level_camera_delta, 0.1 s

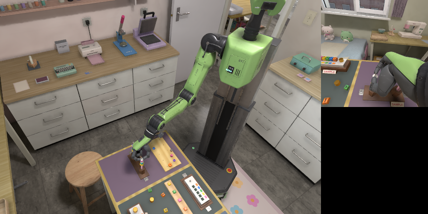R -52 1013 623, 12 89 -44, -96 0 -27, 4, tips 17 33 106, 18 59 108, 7 44 68, -10 41 60. Base. Camera 1925, 3 70 71, 100 -5 0

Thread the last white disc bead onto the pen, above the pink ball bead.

R500500500500500500512t499487513i497518515m500500501r500500501 B500500500
